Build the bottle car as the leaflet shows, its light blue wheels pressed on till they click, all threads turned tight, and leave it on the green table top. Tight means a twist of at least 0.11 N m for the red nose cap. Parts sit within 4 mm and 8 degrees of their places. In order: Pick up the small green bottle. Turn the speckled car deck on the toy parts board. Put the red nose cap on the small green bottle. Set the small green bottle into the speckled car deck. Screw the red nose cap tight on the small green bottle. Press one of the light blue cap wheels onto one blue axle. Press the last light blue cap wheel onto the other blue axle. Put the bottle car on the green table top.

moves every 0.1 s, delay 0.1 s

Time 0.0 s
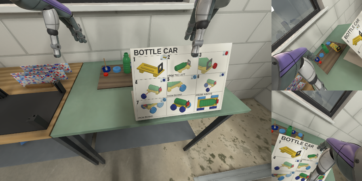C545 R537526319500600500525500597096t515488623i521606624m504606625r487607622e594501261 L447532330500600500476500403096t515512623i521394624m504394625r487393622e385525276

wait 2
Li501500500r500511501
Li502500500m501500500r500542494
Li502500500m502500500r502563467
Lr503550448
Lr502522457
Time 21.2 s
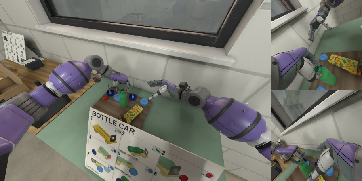C545 R517594342414550509511500599096t515488623i521606624m504606625r487607622e599573252 L478606354502600501404502472018t515469624i523437625m506435625r490460560e409568292

R498501500t500502501i500498501m500497500r500497500 L500499500
R491505501t500508501i500492501m500492500r500492500 L500491500500501500500r500499497
R483509502t500511501i500489501m500488500r500488500 L503482499500503500500
R479511502t500507500i500494500m500490500r500490500 L513476493500511499500
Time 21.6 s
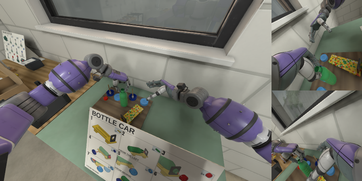C545 R513596342414550509510500599087t515496624i521597626m504598625r488599622e597575253 L478602354502600501403502474018t515469624i523438625m506434625r490458557e409567293

R481511502t500505500i500496500m500495500r500495500 L525475487500520499500r500499499
R488507501t500506501i500497500r500498500 L532475484501526499500
R496502501t500516501i500490501m500496500 L532479484501526499500r500499499
Rt500503500i500499500m500499500 L528483485500523500500e524492516
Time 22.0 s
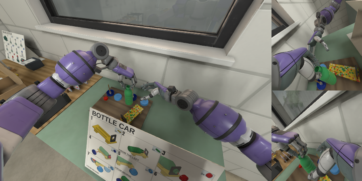C545 R508599343414550509511500599072t515505625i521591626m504593625r488593622e592578254 L490592347504600501400504508018t515469624i523437625m506434625r490457556e418565300

Rt500496499 L521487488500518500500e520492513
L512493494500510500500t502488497e512495507
hold
L500500500
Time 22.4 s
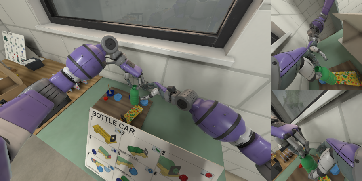C545 R508600343414550509511500599076t515502624i521592626m504592625r488593622e592578254 L496589345504600500403504524018t515469624i523437625m506435625r490457555e423563303

R500500500 L500500500500500499500
hold
hold
R494503501499500499500
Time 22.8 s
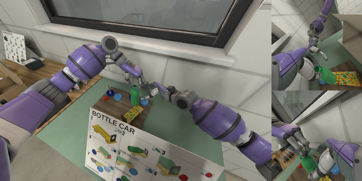C545 R508600343414550509511500599076t515501624i521592626m504592625r488593622e592578254 L496589344505600500403505524018t516469624i523437625m506435625r490457555e423563303

R488507501498501499500
R482510501498501500500 L499500500
R481512501498500500500
R483510502
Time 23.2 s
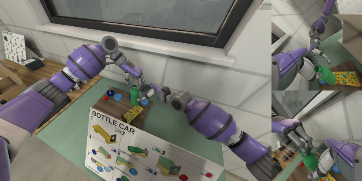C545 R502603343414551508511503599076t515501624i521592625m504592625r488593622e587582256 L496589344505600500403505524018t516469624i523437625m506435625r490457555e423563303

R487508501
R492505501
hold
hold
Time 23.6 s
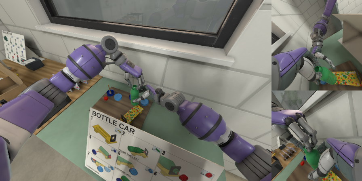C545 R498606344414551508511504599076t515501624i521592626m504592625r488593622e584584257 L496589344505600500403505524018t516469624i523437625m506435625r490457555e423563303

hold
Rt500507500i500495500m500494500r500495500
Rt500513500i500489500m500489500r500489500
Rt500513500i500489500m500488500r500488500
Rt500512500i500489500m500488500r500488500
Rt500510500i500488500m500488500r500488500
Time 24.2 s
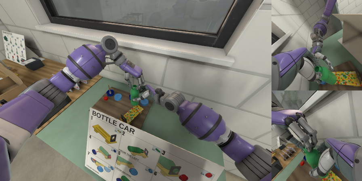C545 R498606344414551508511503599052t515514624i521581626m504581625r488582622e584584257 L496589344505600500403505524018t516469624i523437625m506435625r490457555e423563303

Rt500509500i500489500m500495500r500493500
Rt501513498i500495499m500497499 Li499505499m500509496
Rt502529492i499487496m500494497
Rt503541485i499480494m500489496r500495499
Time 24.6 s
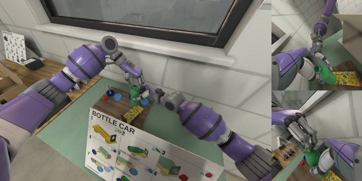C545 R498606344414551508511503599044t515517625i521576626m504577626r488574622e584584257 L496589344505600500403505524018t516469624i523437625m506434625r490457555e423563303

Rt503539486r500493498
Rt504540485i500475494m501484496 Lt501487496m499510496
Lt501485495i499506498m499511495
Rt503540485 Lt501487496i500505498m500510496
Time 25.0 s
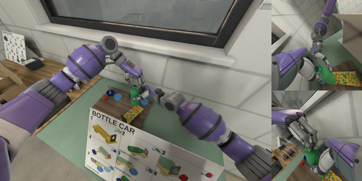C545 R498606344414551508511503599041t516520624i521575625m504576625r487573621e584584257 L496589345505600500403505524018t515469624i523438625m506434626r490457555e423563303

L500500500t502489497m500509496
hold
Lt501494498i499502499m500505498
Rt503539485i499477494m500486496r501495499 L500500500500501501500t499500500i499500500m499500500
Lt500501500i500499500m500499500
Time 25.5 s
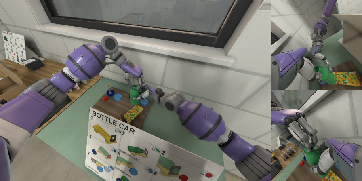C545 R498606344414551508511503599041t516519624i522575625m504576625r487572621e584584257 L496589344504600500403504525019t515470624i524437625m506434625r490457555e423563303

L500500500500501500500t500501500i500498500m500498500
Rt502538486i499478494 Lt500502500i500498500m500497500
Lt500503500i500497500m500497500
Lt500509500i500491500m500492500r500501504
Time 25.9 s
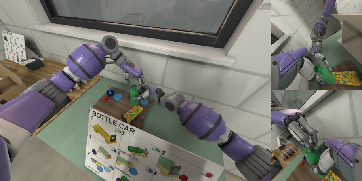C545 R498606344414551508511503599041t516520624i522575625m504575625r488572621e584584257 L496589344504600500403504526025t515473624i524435625m505431625r490457555e424563304

Lt500510501i500490501m501492500r500501505
Lr500501505
Lt500504500i500496500r500501506
Lr500501505
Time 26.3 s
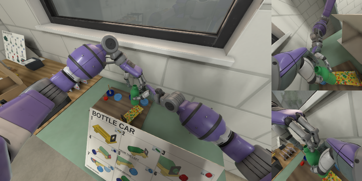C545 R498606344414551508511503599041t516520624i522575625m504575625r488572621e584584257 L496589344504600500403504526042t514482625i524425626m506424626r490458561e424563304

Li500499500r500501504
L500495500t501504500i500496500m500497500
L500486500t501509500i500491500m500491500
L497482492500501500500t500514500i500486500m500486500
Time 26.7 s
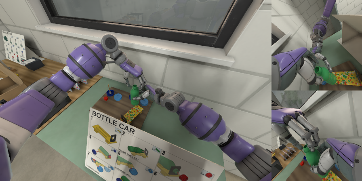C545 R498606344414551508511503599041t516520624i522575625m504575625r488572621e584584257 L496587344504600500403504526051t515486624i524420625m506420626r490460566e424562304

L493484476500503500500t500512500i500488500m500488500
R506497498 L488494462500505501500
R517491495 L484507453500507501500
R530486492 L484520453500509501500
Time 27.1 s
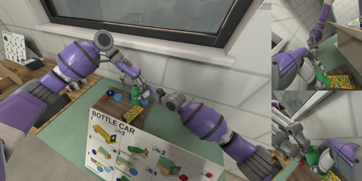C545 R501604343414551508511503599041t516520624i522575625m504575625r488572621e587583256 L492584330504600501405503532075t515498624i524408625m506408626r490460566e415563299

R539481490e535479487 L484532458499512501500
R544479489e537474484 L485541465499515501500
R547477489e536471481 L485548470499517501500
R546477488 L489548485500517502500
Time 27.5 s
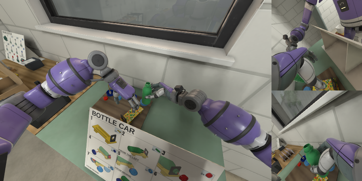C545 R519595339414551508511503599041t516520624i522575625m504575625r488572621e601573249 L485600315502600500414502551075t515498624i524408625m506408626r490460566e407569290

R546478488 L494549504500516502500
R542480490 L500540519500513501500
R535483492 L503529526500509501500
R523488494 L504516522501505501500
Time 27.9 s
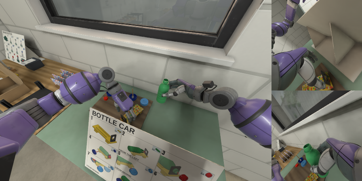C545 R537587334414551508511503599041t516520624i522575625m504575625r488572621e611564240 L484617320501600499425501566075t515498624i524408625m506408626r490460566e414574292

R510494497 L502506511
Rt501538486i499477494 L500501502
hold
hold
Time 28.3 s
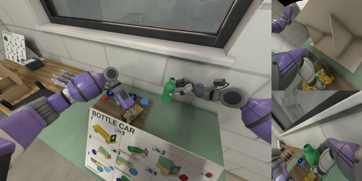C545 R539585333414551508511503599041t516520624i521575625m504575625r488572621e612562239 L485619323500600500426500568075t515498624i524408625m506408626r490460566e416574293

L500509500
L500520500
L500531500
R500500500 L500537500e505509496
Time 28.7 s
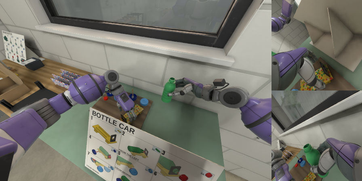C545 R539585333414551508511503599041t516520624i521575625m504576625r488572621e612563239 L485626323500600500426500567075t515498624i524408625m506408626r490460566e417577292

L500531500
L500520499500500500500
L500509499
hold
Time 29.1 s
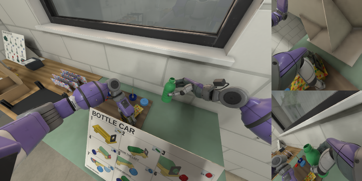C545 R539585333414551508511503599041t516520624i521575625m504576625r488572621e612562238 L485636323500600500426500567075t515498624i524408625m506408626r490460566e419579291

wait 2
Lt500494500i500506500m500505500
Lt500489500i500512500m500511500
Lt500488500i500512500m500512500
Lt500489500i500511500m500511500
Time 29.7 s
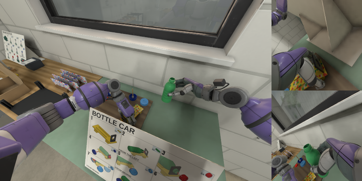C545 R539585333414551508511503599041t516520624i521575625m504576625r488572621e612562238 L484636323500600500426500567060t515491624i524417625m506416626r490460566e419579291

Lt500501500i500501500m500501500
Lt500492500i499503500m500503499r500500499
Lt501483498i499506499m500506498r500500497
Lt502476497i499510499m500510498
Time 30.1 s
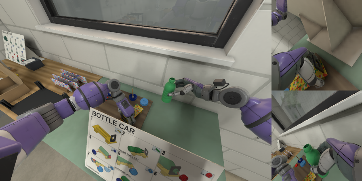C545 R539585333414551508511503599041t516520624i521575625m504576625r488572621e612563238 L484636323500600500426500567057t515491625i524419625m507419626r490460565e419579291

Lr500500497
Lt501477497i499513499m499512498r500500497
Lm499512497
Lr500500497
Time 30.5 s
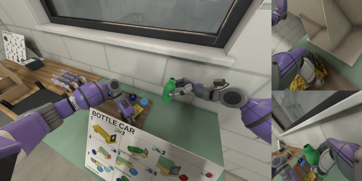C545 R539585333414551508511503599041t516520624i521575625m504576625r488572621e612562238 L484636323500600500426500567054t515489625i523419626m506419625r490460560e419579291

hold
L501495501r500499497
L501488501500499500500
L500483501500494500500
L500484502500485500500t501476496r500499499
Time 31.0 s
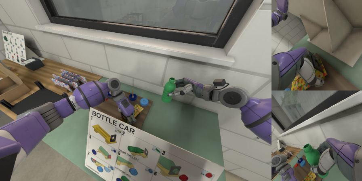C545 R539585333414551508511503599041t516520624i521575625m504576625r488572621e612562238 L485632323500600500425500566054t515489625i523420626m506420625r490459557e417578291

L501487503500479500500
L501493504500477500500
L501496504500475500500
L501499504500475499500
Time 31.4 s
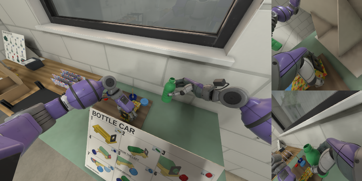C545 R539585333414551508511503599041t516520624i521575625m504576625r488572621e612563238 L485628324499600500409499541054t515489624i523420626m506419625r490458556e411578287

L501506503500480499500
L501516501500488500500
L501520501500494500500
L500516501
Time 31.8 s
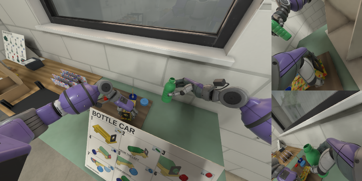C545 R539585333414551508511503599041t516520624i521575625m504576625r488572621e612563239 L486632325500600499401500517054t515489624i523420626m506419625r490458556e409580283

L500508500
hold
hold
L500500500
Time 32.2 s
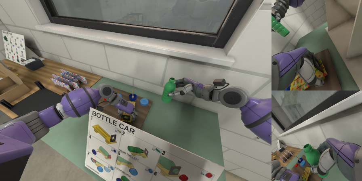C545 R539585333414551508511503599041t516520624i521575625m504576625r488572621e612562238 L485635325500600500401500516054t515489624i523420626m506419625r490458556e409580283

hold
L500501500t501488499i500506499m500506499
L500502500501500500500t500501500i500501500m500501500
L500502500502500500500i500499500m500499500
Rt500538486m501486496r500496500 Lt500501500i500498500m500498500
L500501500500501500500t500501500i500497500m500497500
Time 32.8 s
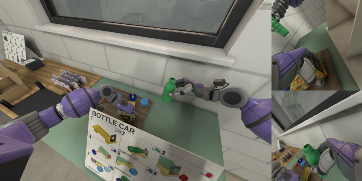C545 R539585333414551508511503599041t515520624i521575625m504576625r488573621e612563239 L486636326500600501401500516058t515492624i523418626m506418625r490458556e409581282

Lt500502500i500497500m500497500
Rt502538486r501494499 Lt500507500i500492500m500492500r500501504
Lt500507500i500492500m500491500r500501505
Li500494500r500502506
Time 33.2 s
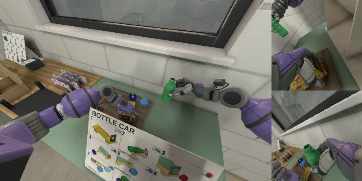C545 R539586333414551508511503599041t514520624i522575625m505576625r488573622e612563238 L486636326500600501402500517069t515496625i524412626m506412625r490459559e409581282

Lr500501505
R492501500502498498500 L500495500r500500504
R479504499506496494500 L500486500r500500503
R464506498510493489500 L497474501500499500500t500499500
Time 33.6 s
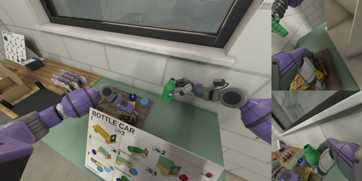C545 R537586333415552507509501600041t514520624i522575625m505576625r488573622e611563240 L486635325500600501401500517077t515499624i524408626m506407625r490460565e409580283

R451508497513490486500 L493463503500498500500
R444509497515488484500t504538487i498478494 L487456507500497500500
R444511497516488483500e475516527 L480453511500497500500
R447511498518487483500e474514527 L470458515499495500500
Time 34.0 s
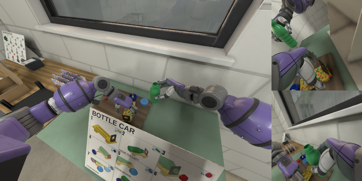C545 R517590332427568507492481598041t515520624i521575625m505576625r488573622e602570250 L482618328500600501401500514076t515499624i524408626m506407625r490460566e403573284

R453511499518487483500e475511525 L460471520499494499500e479476497
R459513501518487483500 L453485524499493499500
R465513502519486483500 L450495526500492499500
R472514503518486484500 L451506525499492499500
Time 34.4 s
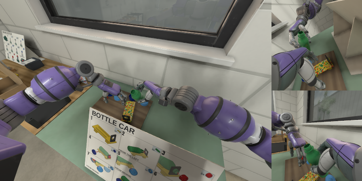C545 R500595332441580513470463588041t516520624i520575625m505575625r488572622e594573258 L467607335501600501400501506076t515499624i524408626m506407625r490460566e397565283

R477514503518486484500 L451513525500492500500
R481515504518486484500 L457525522500492500500
R485516505519485485500 L466538517500494500500
R491516507519485485500 L475544512500496500500
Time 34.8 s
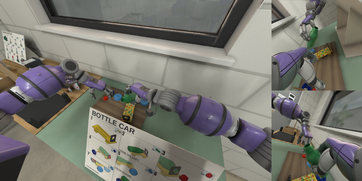C545 R490601334457587525444453568041t516520624i520575625m505575625r488572622e587572265 L447613345502600500400502495076t515499624i524408626m506407625r490460566e393563280

R496516508519485485500 L484539509500497500500
R499516508519485485500 L491527505
R501517508518485486500 L496512502
R502516507517486487500
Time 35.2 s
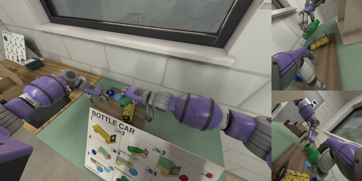C545 R488609338470585544419454535041t516520624i520575625m505575625r488572622e584564272 L439629349503600500401503490076t515499624i524408626m506407625r490460566e397569280

R502513506514489489500
R502509504509493493500
R501504501504496497500
hold
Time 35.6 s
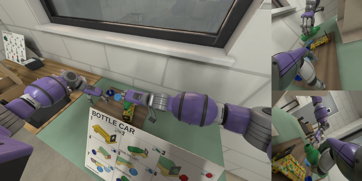C545 R489614341474580555409461514041t516520624i520575625m505575625r488572622e583561275 L439629349503600500401503490076t515499624i524408626m506407625r490460566e397569280

hold
hold
R499509499500501500500
R499519499501501500500t501538486i500478494
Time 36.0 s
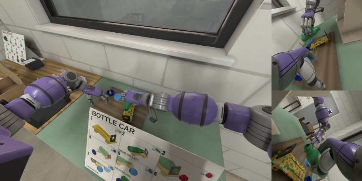C545 R489614341474579555409461514041t516520624i520575625m505575625r488572622e583562275 L439629349503600500401503490076t515499624i524408626m506407625r490460566e397569280

R499528498502501500500
R499529497503501500500
R499523494
R499514492501500500500
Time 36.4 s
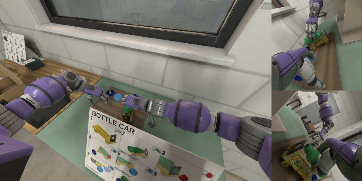C545 R488625340475578557409461514041t515520624i521575625m505575625r488572622e580573270 L439629349503600500401503490076t515499624i524408626m506407625r490460566e397569280

R499506491
R499502489
R499500490
R499500492
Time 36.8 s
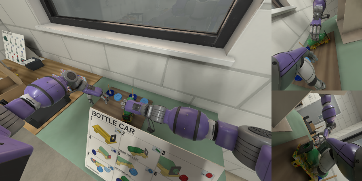C545 R488628336475578558409461514041t515520624i521575625m505575625r488572622e581575267 L439629349503600500401503490076t515499624i524408626m506407625r490460566e397569280

hold
hold
hold
R499496503495502501500 L496487501
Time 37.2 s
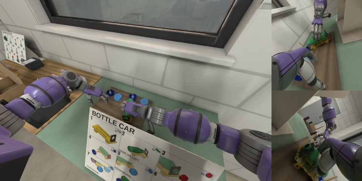C545 R488628334475578558409461514041t515520624i521575625m505575625r488572622e581577266 L439629349503600500401503490076t515499624i524408626m506407625r490460566e397569280

R498492506489505502500 L491472503
R496489510484509504500 L486459504
R495490512482512505500 L484452504e488476501
R496489513482514506500 L482447505
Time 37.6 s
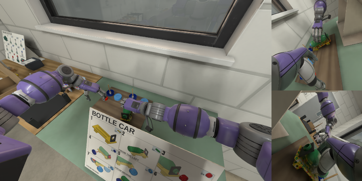C545 R486625337477586546413461529041t515520624i521575625m505575625r488572622e579571272 L435616350503600500401503490076t515499624i524408626m506407625r490460566e393562280

R497490513482514506500e491491510 L483449504
R499491514483515507500e492493509 L486456503
R500491515483515509500 L488464503
R503495514484515510500 L494482502
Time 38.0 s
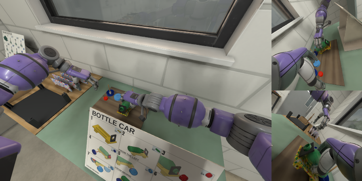C545 R485621342475593527426464556041t515520624i521575625m505575625r488572622e575568275 L428596352503600500401503490076t515499624i524408626m506407625r490460566e391555282

R504493515484516510500 L497493501
R505496513485515511500 L500500500
R506496513486515512500
R509497512486516513500
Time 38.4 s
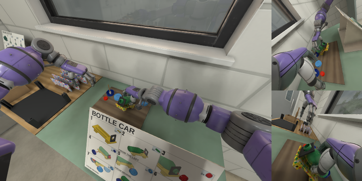C545 R487619347465593512446469579041t515520624i521575625m505575625r488572622e574570275 L427592352503600500401503490076t515499624i524408626m506407625r490460566e391554282

R510497511487516514500
R512498510488515515500
R513499510488514515500
R514500509487510517500
